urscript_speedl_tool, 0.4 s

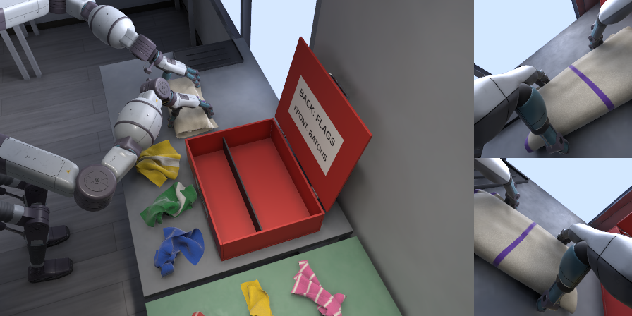R -198 1237 1196, 1 100 1, 92 -1 39, 119, tips 21 -25 145, 30 141 147, 6 142 147. L -261 1238 1388, 0 100 0, -97 0 -25, 119, tips 21 25 145, 30 -142 145, 6 -144 145. Base. Camera 1254, 0 78 63, 100 0 0

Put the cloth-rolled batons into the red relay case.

speedl(in_tool([0.000, 0.001, -0.008, 0.00, 0.00, 0.00]), a=5) # right
rq_move(0) # right
set_thumb([0.000, 0.014, 0.009]) # right
set_index([0.000, -0.015, 0.009]) # right
set_middle([0.000, -0.016, 0.011]) # right
speedl(in_tool([0.000, 0.000, -0.006, 0.01, -0.01, 0.00]), a=5) # left
rq_move(0) # left
set_thumb([0.001, -0.015, 0.008]) # left
set_index([0.000, 0.019, 0.013]) # left
set_middle([0.000, 0.019, 0.013]) # left
set_base([0.000, 0.000, 0.000])
